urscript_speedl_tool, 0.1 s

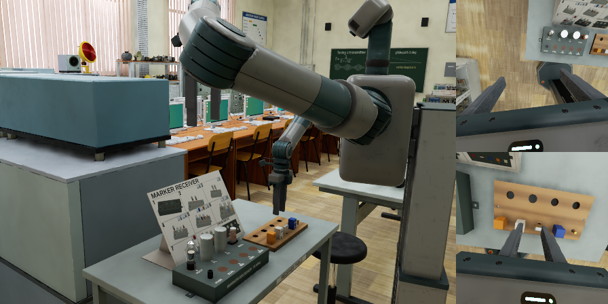R 225 584 1537, 0 100 0, 58 1 81, 42. L -59 130 995, 0 100 0, 37 0 93, 128. Base. Camera 709, 0 21 98, 100 -2 0

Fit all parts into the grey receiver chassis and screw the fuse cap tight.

speedl(in_tool([-0.045, 0.200, 0.027, 0.00, 0.00, 0.00]), a=5) # right
rq_move(170) # right
speedl(in_tool([0.000, 0.003, -0.001, 0.00, 0.00, 0.00]), a=5) # left
rq_move(0) # left
set_base([0.000, 0.000, 0.00])
